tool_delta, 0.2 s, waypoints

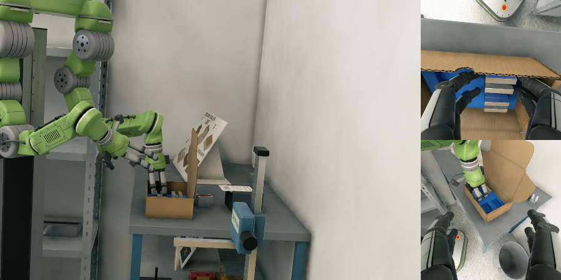R -208 341 1634, 45 57 69, 88 -13 -46, 126, tips 18 -74 147, 18 74 147, -18 74 147, -18 -74 147. L -139 495 1868, 17 99 3, -16 0 99, 65, tips 18 55 146, 18 -26 147, -18 -26 147, -18 55 147. Base. Camera 537, 1 15 99, 100 -8 0

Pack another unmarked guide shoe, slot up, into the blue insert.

L495499482501501499499t500500500i500500500m500500500r500500500 B500500500
